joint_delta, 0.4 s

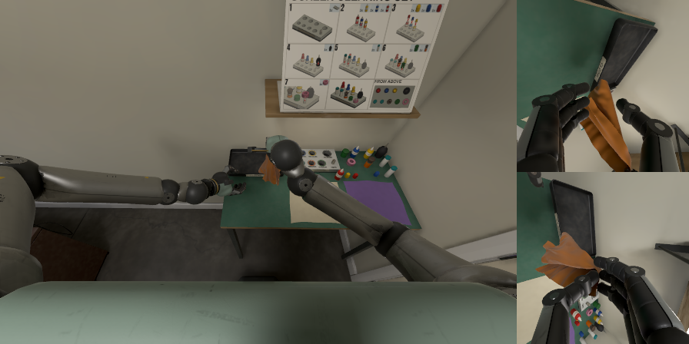R joints 30 23 -55 119 26 -88 30, 594 -57 289, 74 5 -67, 67 4 74, 0, tips 0 -15 143, 23 -3 145, 0 2 146, -23 -4 145. L joints 73 48 -122 112 8 -32 -58, 553 90 140, 62 -47 -63, 77 24 59, 39, tips 0 29 145, 23 -28 147, 0 -28 147, -23 -28 147. Torso joints 870. Base. Head 0 54. Camera 128 1 786, 58 0 -81, 0 -100 0

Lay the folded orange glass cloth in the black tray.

Rt500502499i500501500m500498499r500501500 L475501531440507668593501t500500500i500500500m500500500r500500500 B500500500
